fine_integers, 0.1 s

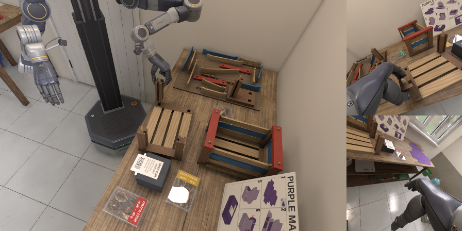R 357 -235 193, 0 0 -100, 100 0 0, 96, tips 15 -12 123, 21 106 124, 4 106 125, -13 107 122, -28 104 102. L 447 205 173, 20 -16 -97, -63 -78 0, 28, tips 15 -24 124, 24 -67 125, 6 -67 125, -11 -43 56, -22 -42 51. Base. Camera 1102 -83 826, -54 31 -78, 43 90 6
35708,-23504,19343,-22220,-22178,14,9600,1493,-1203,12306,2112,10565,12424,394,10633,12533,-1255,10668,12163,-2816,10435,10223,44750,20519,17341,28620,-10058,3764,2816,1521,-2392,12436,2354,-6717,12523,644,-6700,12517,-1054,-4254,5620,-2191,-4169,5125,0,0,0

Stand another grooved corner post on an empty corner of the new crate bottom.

35713,-23508,19341,-22224,-22182,8,9600,1492,-1201,12307,2112,10562,12425,393,10631,12533,-1256,10666,12164,-2816,10434,10224,44757,20566,17025,28624,-10053,3761,1357,1798,-5203,11522,2187,-5471,12179,562,-5120,11838,-1075,-4280,5584,-2120,-4087,5204,0,-2,-3
